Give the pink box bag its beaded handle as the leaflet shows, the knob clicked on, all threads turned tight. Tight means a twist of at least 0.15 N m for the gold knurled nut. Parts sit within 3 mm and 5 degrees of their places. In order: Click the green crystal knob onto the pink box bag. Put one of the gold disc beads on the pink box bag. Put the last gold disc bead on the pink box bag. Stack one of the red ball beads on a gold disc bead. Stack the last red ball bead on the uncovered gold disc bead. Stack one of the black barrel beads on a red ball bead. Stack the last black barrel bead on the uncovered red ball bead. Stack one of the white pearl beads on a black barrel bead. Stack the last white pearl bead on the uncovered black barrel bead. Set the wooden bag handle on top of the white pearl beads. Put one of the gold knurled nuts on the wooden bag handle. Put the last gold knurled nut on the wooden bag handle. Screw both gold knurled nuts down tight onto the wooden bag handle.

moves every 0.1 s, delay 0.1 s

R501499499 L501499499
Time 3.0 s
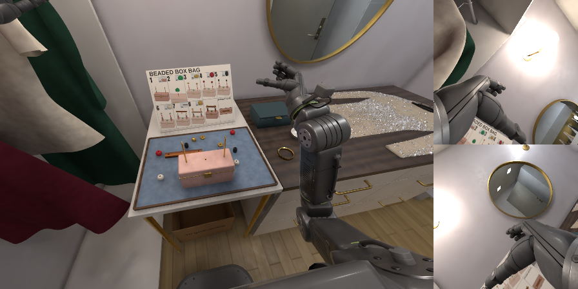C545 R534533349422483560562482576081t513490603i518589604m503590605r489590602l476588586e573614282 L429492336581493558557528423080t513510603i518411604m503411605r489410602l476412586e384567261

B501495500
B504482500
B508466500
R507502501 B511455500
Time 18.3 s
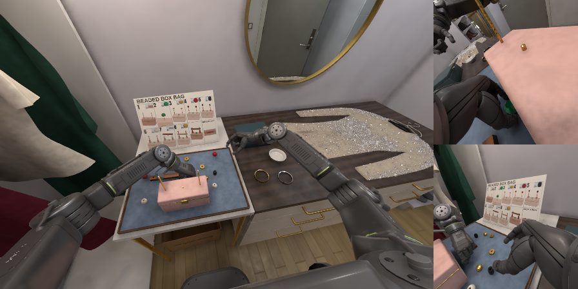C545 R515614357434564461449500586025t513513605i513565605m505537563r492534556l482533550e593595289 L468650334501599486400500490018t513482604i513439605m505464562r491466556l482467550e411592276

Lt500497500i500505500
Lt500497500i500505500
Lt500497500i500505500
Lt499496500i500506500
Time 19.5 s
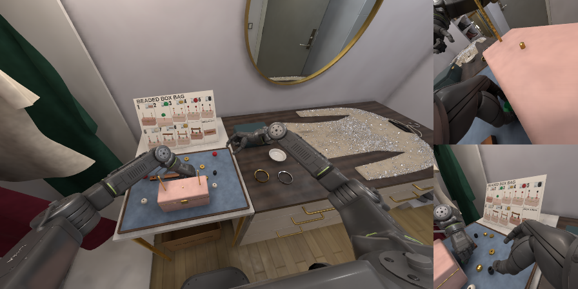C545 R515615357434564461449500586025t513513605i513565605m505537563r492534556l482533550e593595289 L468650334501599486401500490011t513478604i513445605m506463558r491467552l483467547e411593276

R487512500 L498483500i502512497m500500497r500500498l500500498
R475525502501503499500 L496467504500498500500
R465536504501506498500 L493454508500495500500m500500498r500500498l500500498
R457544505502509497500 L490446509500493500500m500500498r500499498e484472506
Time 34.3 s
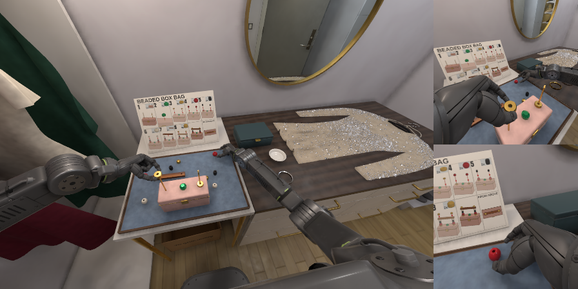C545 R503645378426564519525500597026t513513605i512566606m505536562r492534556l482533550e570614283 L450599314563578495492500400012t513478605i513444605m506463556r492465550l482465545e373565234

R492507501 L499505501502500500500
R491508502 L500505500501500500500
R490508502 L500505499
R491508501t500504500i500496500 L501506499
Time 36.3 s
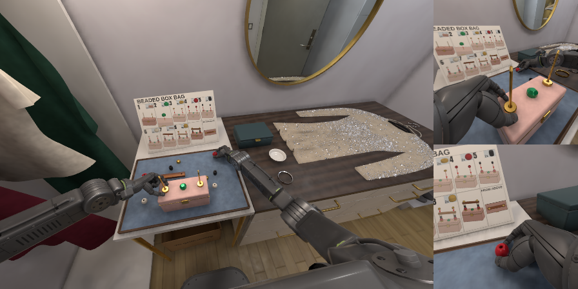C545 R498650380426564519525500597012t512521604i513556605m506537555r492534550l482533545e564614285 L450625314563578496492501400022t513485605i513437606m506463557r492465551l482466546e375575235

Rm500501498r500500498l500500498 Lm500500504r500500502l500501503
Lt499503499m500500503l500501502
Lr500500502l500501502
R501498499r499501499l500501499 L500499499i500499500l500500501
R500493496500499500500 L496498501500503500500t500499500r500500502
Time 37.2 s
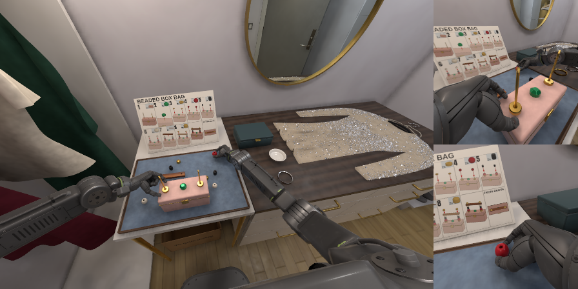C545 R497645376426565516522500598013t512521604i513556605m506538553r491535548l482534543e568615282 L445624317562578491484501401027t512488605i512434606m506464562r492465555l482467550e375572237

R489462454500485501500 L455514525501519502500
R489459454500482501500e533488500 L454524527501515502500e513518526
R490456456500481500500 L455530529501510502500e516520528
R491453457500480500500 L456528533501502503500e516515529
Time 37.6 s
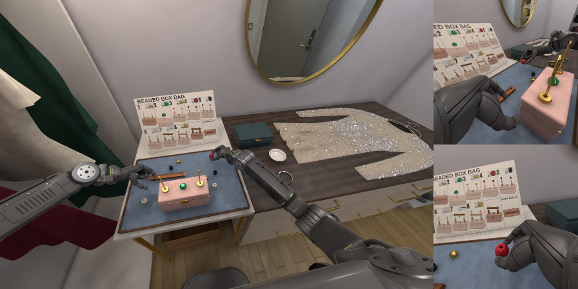C545 R493632360424564504505500600013t512521604i513556605m506538553r491536547l482535543e578613281 L429630325557579479465500406026t513487604i512434606m506464562r492466556l482467550e379578244

R492452458500480500500 L457524536501495503500
R492451458500479500500 L459522537501488504500
R492451458500480501500 L462522536501484503500
R492452457499480501500 L471520528500485503500
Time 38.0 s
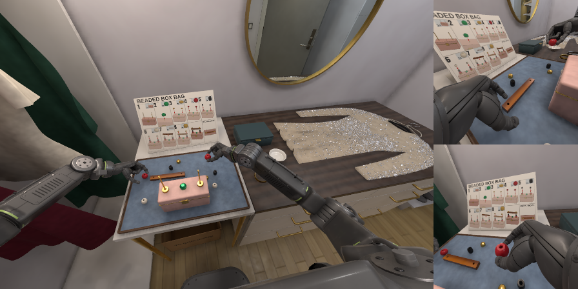C545 R490616346425565487483499598013t512521604i513556605m506538553r491536547l482535543e586606284 L414638337556581483470500404026t513488604i512434606m506464562r492466556l482467550e385582253

R491455455499482501500 L481515519500488502500
R490461453499484500500 L490508510
R489470452500486500500 L496503504501496501500
R490481459500490500500
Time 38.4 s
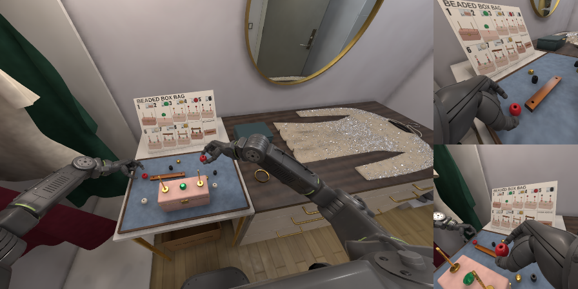C545 R487601330429565472464500593013t512521604i513556605m506538553r491536547l482535543e589602287 L407643344557581490483500402026t513488604i512434606m506464562r492466556l482467550e387584257

R492490470500493501500
R495497483 L501499499
R498499492 L501499499500500501500
hold
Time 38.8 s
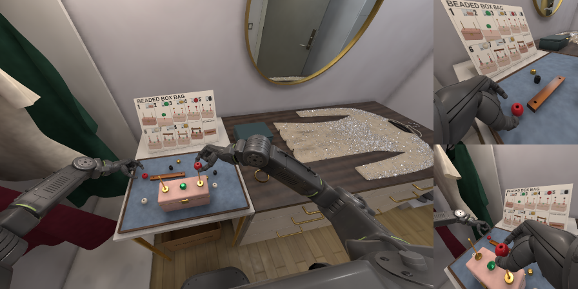C545 R484598321431564467457500590013t512521604i513556605m506538553r491536547l482535543e588602287 L407643345557582491484500401026t513488604i512434606m506464562r492466556l482467550e387584257

hold
hold
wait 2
R501502500 L503502499
R501504501 L505505499
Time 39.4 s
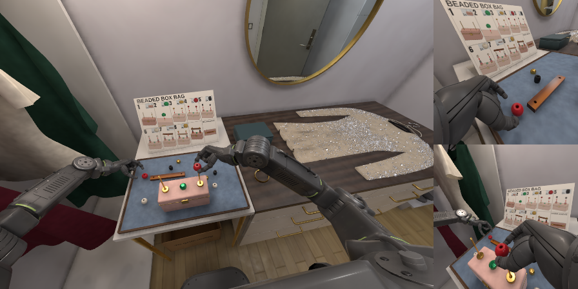C545 R484598320431564467457500590013t512521604i513556605m506538553r491536547l482535543e589602287 L407643345557582491484500401026t513488604i512434606m506464562r492466556l482467550e387584256

R501506501 L508509499
R501506500 L509511498
R501505499 L509511498
R501505499 L508510497t500497500i500503500
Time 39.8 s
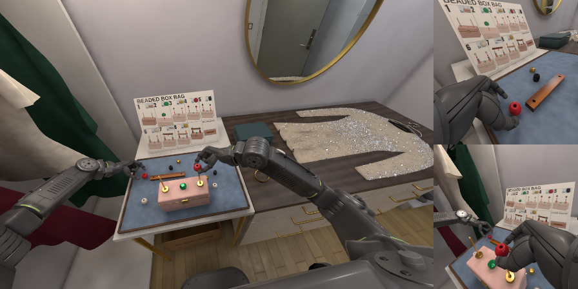C545 R484600321431564467456500590013t512521604i513556605m506538553r491536547l482535543e589603286 L410646344557582491484500401026t513488604i512434606m506464562r492466556l482467550e388586257

R501508499 L506507498t500495500i500505500
R501512499 L504504498i500506500
R501518499 L503501499t500496500i500506500
R501523499 L502500499t500496500i500506500
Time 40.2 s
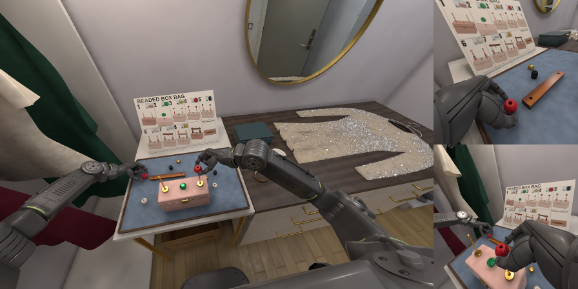C545 R484603321431564467456500590013t512521604i513556605m506538553r491536547l482535543e589604284 L411649344557582491484500401019t513483604i513439606m506464562r492466556l482467550e389587257

R501528499 Lt500496500i500506500
R501531499 Lt500496500i500506500
R501530499 Lt500499500i500503499
R501528499t502510498i501490497 Lt500494499i501507498m499500499r500500499
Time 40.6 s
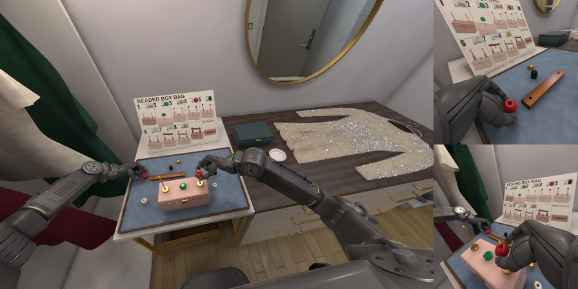C545 R484613321431564467456500590013t512521604i513556605m506538553r491536547l482535543e590606280 L412649344557582491484500401014t513481605i512444606m506464562r492466556l482467550e389587257

R501524499t500503499i500497499 Lt501489497i502511496m500500497r500500497l500500498
R500519499t500499500i500501500 Lt501487497i502511497l501500498
R500511499t500499500 Lt501487497i502512497m500500497r500500497
Rt500498500i501501500 Lm500500497l501499498
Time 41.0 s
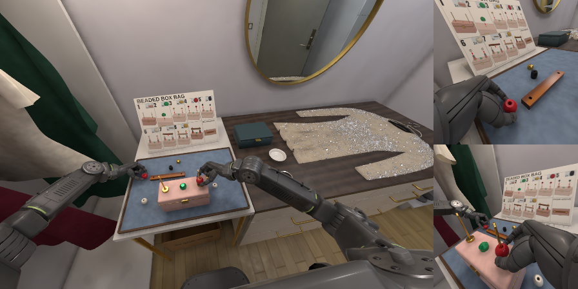C545 R484621321431564467456500590015t512520604i512558605m506538553r491536547l482535543e590608278 L412649344557582491484500401013t513480604i513445605m506463559r492466553l482467548e389587257

Rt500498500i500502500 Lr500500498l500500498
Rt500495500i500506500m500500501r500500501l500500501 Lm500500497r500500498l500500498
Rt500493500i500508500m500499505r500498503l500500502
Rt500495500m500500505r500499505l500499503 Lm500500498r500500498l500500498
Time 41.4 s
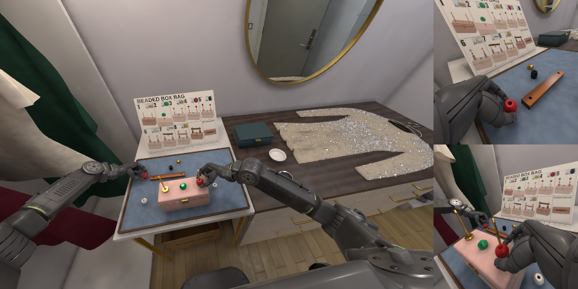C545 R484622321431564467457500590021t512516604i513562606m506538554r491535548l481535543e590608278 L412649344557582491484500401013t513480604i513446605m506463556r492466550l482467546e389587257

Rm500500505r500499503l501498505
Rm500500505 Lm500499498r499499498l500499498
Rr500500502l500500502
R502500500t501504500i500497500r500500504l500500502 L501498499
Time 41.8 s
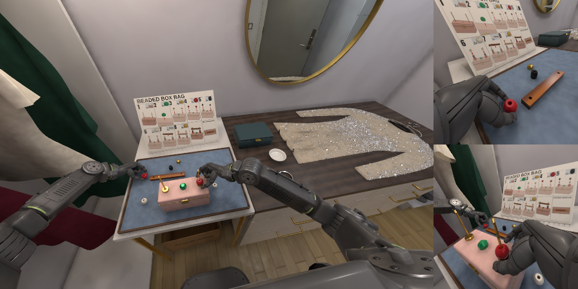C545 R484622321431564467457500590026t512513604i513566605m506537561r492534551l482533548e590608278 L412649344557582491484500401013t513480604i513446605m506463553r492466548l482466544e389587257

R505500503 L502491498500497500500
R510500509t500508499i500492499m500500499r500500501l501499500 L504483495500494500500r500499499
R515500515t499500500i500499500m500500501r500500501l500499501 L511471487500490500500
R520502522t500504499i500495499m500499500r501500500l501500500 L520462478500486500500e470466469
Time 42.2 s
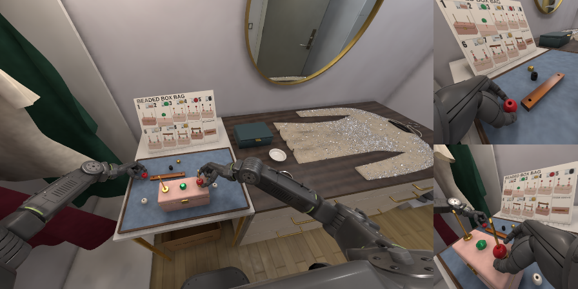C545 R486622323431564467456500590018t513518604i513561605m506537562r492534555l482533549e591607278 L412646343557582493488500401013t513480604i513446605m506462553r491465547l482465543e385584253

R526507531t500498500i500502500m500500501r500500501l500500501 L529456470500485500500
R530514540 L534454466500486500500
R529526545 L536451467500489499500
R525536544500501501500 L536448470500493499500
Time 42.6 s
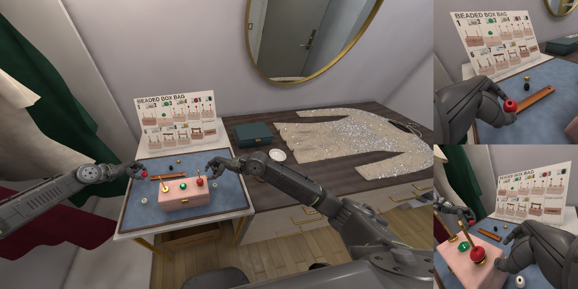C545 R494625334431564466456500590020t513517604i513562605m506537562r492534556l482533550e593603281 L421632335556583502505500400013t513480604i513446605m506462553r492465547l482465543e376570242

R521544539 L533446474500498499500
R520545533 L532445477500503499500
R516537526500500500500 L532445478500508499500
R511525520 L535448477500512500500
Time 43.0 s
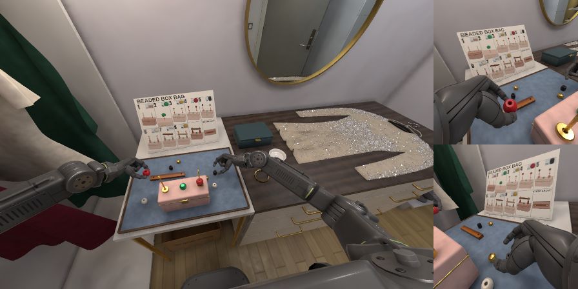C545 R502640348430563466457500590020t512517604i513563605m506537563r492534556l482533550e587606283 L433614326557582504507500400013t513480604i513446605m506462553r492465547l482465543e373563236

R506513511 L538457475500515500500
L540467473500516500500
R501501500 L534479476499514500500
L526488482500511500500
